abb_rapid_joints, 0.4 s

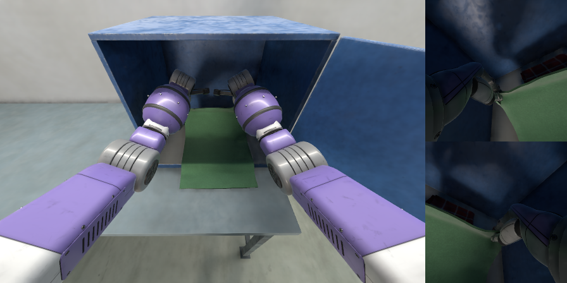R joints 86 -1 -24 53 -8 -72 34, 749 -121 943, 15 -10 -98, 95 -25 17, 0, tips 15 42 124, 22 52 126, 4 49 125, -13 47 122. L joints 87 -2 -21 50 -9 -69 33, 758 127 942, 16 9 -98, -95 -26 -18, 0, tips 17 -39 125, 22 -52 126, 4 -45 125, -13 -47 122. Torso joints 422. Base. Head 0 45. Camera 171 0 1306, 71 0 -71, 0 -100 0
T_ROB_R: MoveAbsJ [86.0,-0.6,-23.8,53.4,-7.9,-71.6,34.1], vmax, fine, tool0;
T_ROB_R: g_MoveTo 0.0;
T_ROB_R: Set_thumb [14.8,42.3,124.1];
T_ROB_R: Set_index [22.0,51.5,126.1];
T_ROB_R: Set_middle [3.8,49.3,125.3];
T_ROB_R: Set_ring [-12.6,46.5,121.9];
T_ROB_L: MoveAbsJ [87.3,-1.5,-21.1,49.7,-9.3,-69.0,33.2], vmax, fine, tool0;
T_ROB_L: g_MoveTo 0.0;
T_ROB_L: Set_thumb [17.5,-39.0,124.9];
T_ROB_L: Set_index [22.2,-52.4,126.3];
T_ROB_L: Set_middle [4.2,-44.7,124.5];
T_ROB_L: Set_ring [-12.7,-47.3,121.9];
Set_torso [421.9];
Set_base [0.0,0.0,0.0];
Set_head [0.0,44.9];

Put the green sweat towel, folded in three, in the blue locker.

T_ROB_R: MoveAbsJ [78.6,2.8,-25.0,67.3,-7.9,-74.8,34.2], vmax, fine, tool0;
T_ROB_R: Set_thumb [21.1,83.7,97.9];
T_ROB_R: Set_index [17.6,23.4,111.2];
T_ROB_R: Set_middle [5.3,35.3,117.3];
T_ROB_R: Set_ring [-12.6,47.3,121.9];
T_ROB_L: MoveAbsJ [79.1,0.9,-23.0,65.1,-10.5,-73.7,34.0], vmax, fine, tool0;
T_ROB_L: Set_thumb [22.3,-83.1,98.7];
T_ROB_L: Set_index [18.4,-23.3,111.1];
T_ROB_L: Set_middle [5.1,-33.4,116.8];
